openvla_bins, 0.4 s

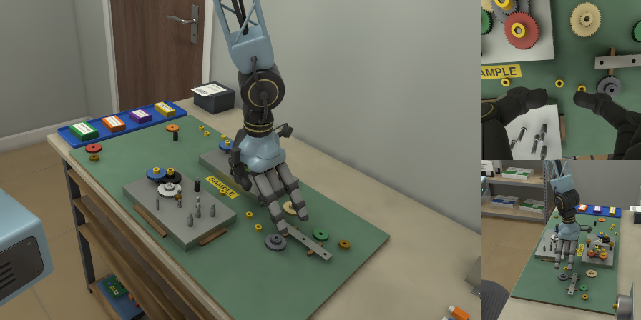R 33 79 839, -2 80 60, 61 48 -63, 33, tips 0 -29 158, 30 124 157, 0 27 160, -30 124 157. Camera 596, 10 -84 -54

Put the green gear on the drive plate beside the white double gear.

196 156 121 127 133 131 55 128 128 128 128 128 128 128 128 128 128 128 128
